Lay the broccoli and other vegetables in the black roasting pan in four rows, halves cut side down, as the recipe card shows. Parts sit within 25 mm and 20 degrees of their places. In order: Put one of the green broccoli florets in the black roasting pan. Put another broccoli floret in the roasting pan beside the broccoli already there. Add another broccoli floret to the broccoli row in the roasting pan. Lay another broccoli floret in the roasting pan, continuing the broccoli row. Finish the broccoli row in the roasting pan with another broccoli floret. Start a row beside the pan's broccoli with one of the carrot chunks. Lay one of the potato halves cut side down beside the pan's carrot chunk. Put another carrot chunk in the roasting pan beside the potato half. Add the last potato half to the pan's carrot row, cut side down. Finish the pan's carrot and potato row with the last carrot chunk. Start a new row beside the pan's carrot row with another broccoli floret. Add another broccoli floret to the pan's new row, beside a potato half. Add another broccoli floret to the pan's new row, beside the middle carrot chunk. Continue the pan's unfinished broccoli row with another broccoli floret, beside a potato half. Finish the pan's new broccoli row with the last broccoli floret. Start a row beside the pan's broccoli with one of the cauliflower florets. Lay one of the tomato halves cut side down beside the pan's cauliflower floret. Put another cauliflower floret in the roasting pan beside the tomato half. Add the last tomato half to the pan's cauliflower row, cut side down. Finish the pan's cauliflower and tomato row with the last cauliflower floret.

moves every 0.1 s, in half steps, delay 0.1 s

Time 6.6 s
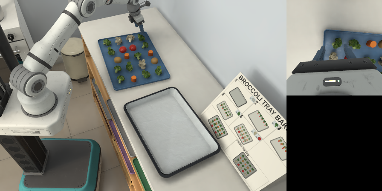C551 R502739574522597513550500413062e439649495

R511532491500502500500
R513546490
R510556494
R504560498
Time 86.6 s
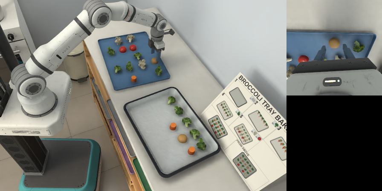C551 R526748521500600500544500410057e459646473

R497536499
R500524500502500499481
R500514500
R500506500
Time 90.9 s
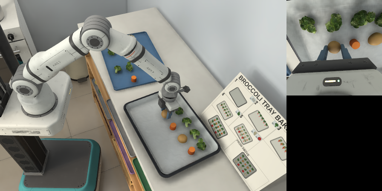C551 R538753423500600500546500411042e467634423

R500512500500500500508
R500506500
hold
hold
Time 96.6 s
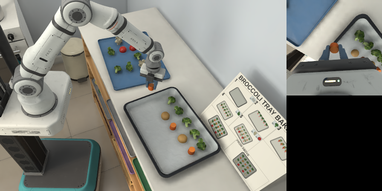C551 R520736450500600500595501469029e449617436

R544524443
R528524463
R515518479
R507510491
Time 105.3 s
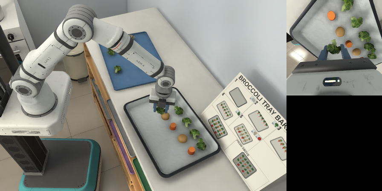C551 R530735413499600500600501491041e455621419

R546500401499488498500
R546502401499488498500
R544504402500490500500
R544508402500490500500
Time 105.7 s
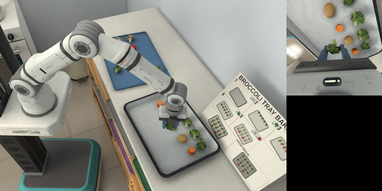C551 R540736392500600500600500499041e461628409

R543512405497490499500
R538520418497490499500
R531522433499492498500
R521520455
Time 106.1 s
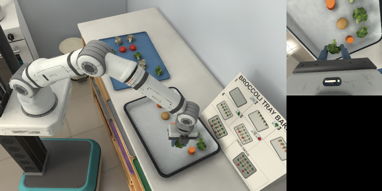C551 R549739373499600500600501507041e467640399

R511516474
R504510490
hold
hold
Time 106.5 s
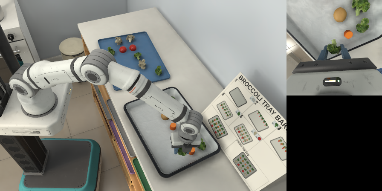C551 R551742368500600500600500507041e470646395

hold
hold
R500520500500494500500
R501540502500488500500
R501552502500490500500
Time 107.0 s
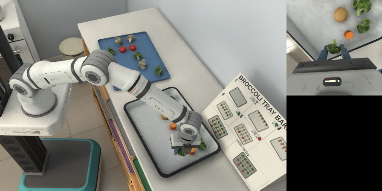C551 R551745368500600500599500510041e470646395

R500548500500494500500
R500538500
R500526500500500500510
R500512500500500500509
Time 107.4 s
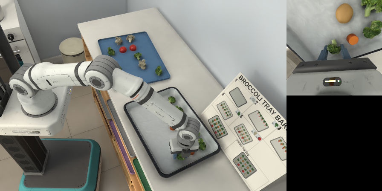C551 R551755368500600500599500514041e473652394

R498506501
hold
R500500500
hold
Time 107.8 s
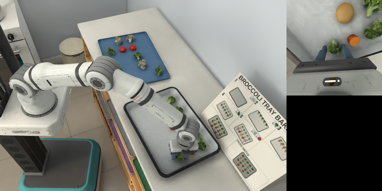C551 R551756368500600500599500514051e474652394

hold
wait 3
R500484500
R498464501
R494438511
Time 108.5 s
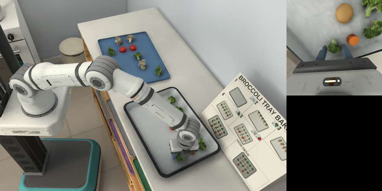C551 R551753368500600500599500514050e473652394

R485422526
R468428554500502500500
R453450582500506500513
R447472597500508500500
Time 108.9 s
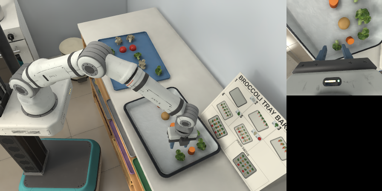C551 R545738379500600500599500512050e465636401

R446486600501510502500
R446494600501512502500
R444498601500512500500
R442500601500512500500
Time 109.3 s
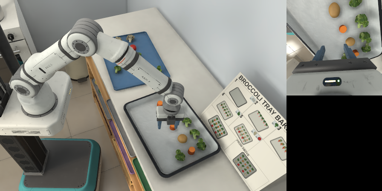C551 R535736397500600500600500505063e459627409

R444500601501512502500
R444500601501512502500
R444500602503512501500
R444500601503512501500
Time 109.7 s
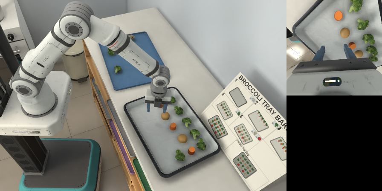C551 R523737419500600499600500496063e452619420

R444500601501512502500
R444500601500510500500
R443500603500510500500
R442498601501512502500
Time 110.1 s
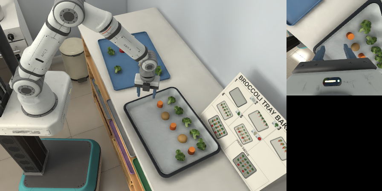C551 R511737441501600499599499488063e445614430

R444498601503512501500
R444500601502512499500
R444500602500512500500
R444500602501512502500
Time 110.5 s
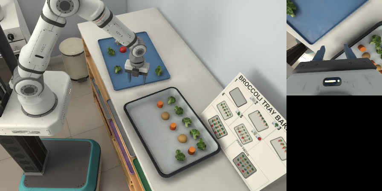C551 R499737462501600499598499479063e438611440

R444500601503510501500
R444500601503510501500
R442500601501512502500
R444500602501512502500
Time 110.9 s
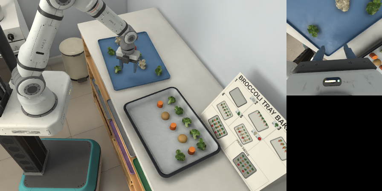C551 R487736484500600500596500471063e433610449

R444500602500512500500
R444500601502512499500
R442502601503512501500
R444504601501512502500
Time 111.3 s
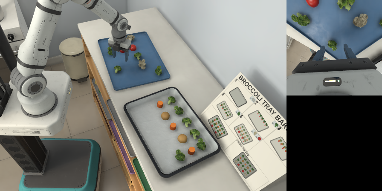C551 R473737508501600500592499461063e427612462

R446508600501510502500
R448514595503510501500
R452520584503512501500
R467520561500510500500
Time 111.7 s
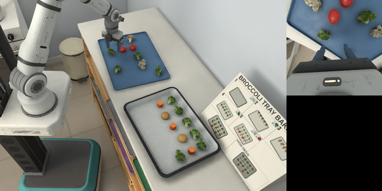C551 R464739526500600500589500455063e424615470

R479518539500506500500
R489514520
R495508509503502501500
hold
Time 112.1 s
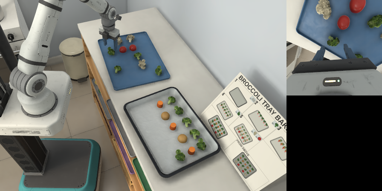C551 R459743534500600500587500451063e423619477

hold
hold
hold
R502518504500502500500
R502534506
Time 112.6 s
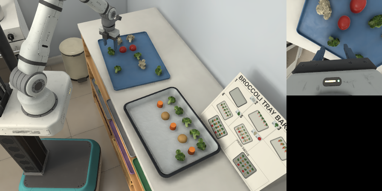C551 R459743534500600500587500451063e423619477

R502540506
R501532502
R500526500
R500524500
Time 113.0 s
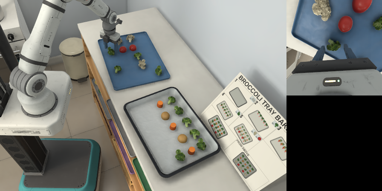C551 R460751535500600500586500450063e426624482

R500522500
R500518500499502498480
R500510500
R500504500500500500500
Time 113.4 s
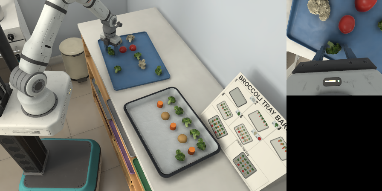C551 R460755535500600500586500449063e427626483

hold
R500500500
hold
hold
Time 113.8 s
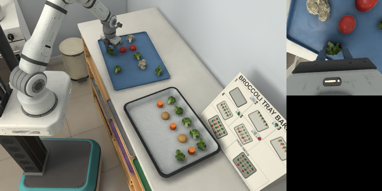C551 R460755535500600500586500449047e427626483

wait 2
R500484500
R499466498
R503438490
R511418478
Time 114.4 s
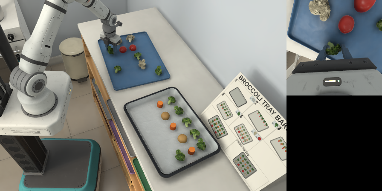C551 R460751535500600500586500449047e425622480

R527424450500498500500
R544446422498496501500
R554470405498494501500
R556484399500492500500
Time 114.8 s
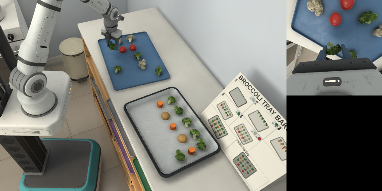C551 R465737525500600500587500451047e424615470

R554494400500492500500
R556498399497492499500
R556500399497490499500
R556500399499490498500
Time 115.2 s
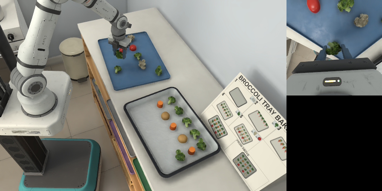C551 R477735504500600500590500456047e428611459

R556500398499492498500
R556500398499492498500
R556500399498490501500
R556500399498490501500
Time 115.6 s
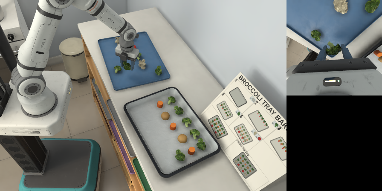C551 R489735482500600501592500462047e432610449

R558500399499492498500
R557500397499492498500
R556500398497490499500
R556500399497490499500
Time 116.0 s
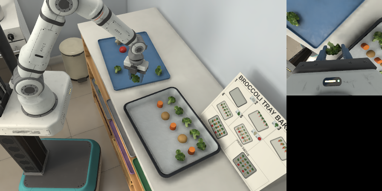C551 R500735460500600501595500468047e438611439

R556500399499492498500
R556500398500492500500
R556500398498492501500
R556500399497492499500
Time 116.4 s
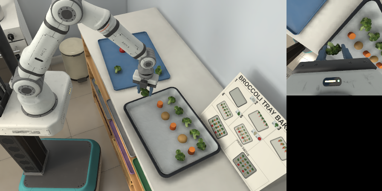C551 R514735436500600501597501476047e446614427

R554500400499490498500
R556498399499490498500
R556500399500492500500
R554504400500492500500
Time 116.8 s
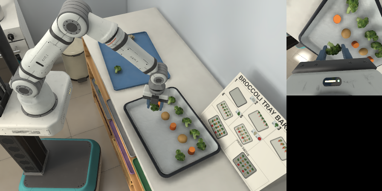C551 R524735417500600500598500482047e451618420

R554508400499492498500
R553512401497492499500
R548518411497492499500
R542524427499494498500
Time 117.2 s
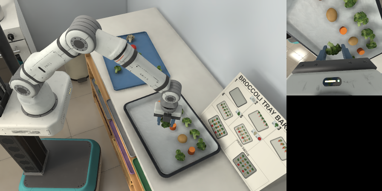C551 R535737396500600500599500487047e459627410

R527522450
R515518472
R506510489
hold
